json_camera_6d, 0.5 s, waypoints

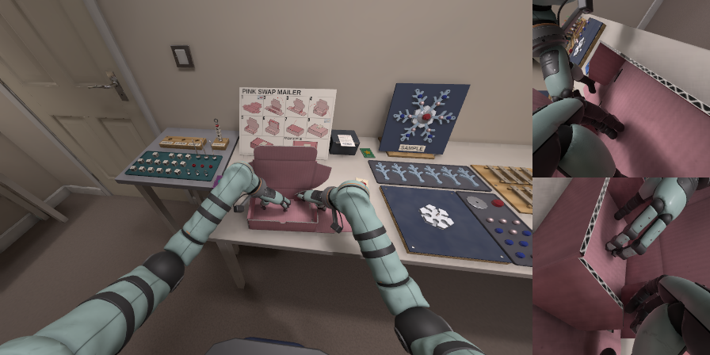R 162 96 639, 18 41 89, -84 -40 36, 28, tips 13 11 91, 13 67 91, 5 36 62. L 28 109 627, 4 57 82, -100 -2 7, 61, tips 11 -5 104, 16 -78 105, 3 -79 105. Base. Camera 535, -2 -71 -70
{"right": {"position": [0.162, 0.096, 0.639], "rotation": [-0.508, 0.817, -0.274, -0.842, -0.404, 0.357], "gripper": 0.028, "thumb": [0.013, 0.011, 0.091], "index": [0.013, 0.067, 0.091], "middle": [0.005, 0.036, 0.062]}, "left": {"position": [0.028, 0.109, 0.627], "rotation": [-0.057, 0.821, -0.567, -0.998, -0.024, 0.066], "gripper": 0.061, "thumb": [0.011, -0.005, 0.104], "index": [0.016, -0.078, 0.105], "middle": [0.003, -0.079, 0.105]}, "base": [0.000, 0.000, 0.000]}

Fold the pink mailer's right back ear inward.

{"right": {"position": [0.199, 0.114, 0.620], "rotation": [-0.530, 0.705, -0.471, -0.848, -0.445, 0.288], "gripper": 0.028, "thumb": [0.013, 0.011, 0.091], "index": [0.013, 0.068, 0.092], "middle": [0.005, 0.036, 0.063]}, "left": {"position": [0.026, 0.118, 0.637], "rotation": [-0.073, 0.820, -0.568, -0.997, -0.041, 0.069], "gripper": 0.065, "thumb": [0.013, -0.001, 0.105], "index": [0.018, -0.078, 0.106], "middle": [0.003, -0.079, 0.105]}, "base": [0.000, 0.000, 0.000]}
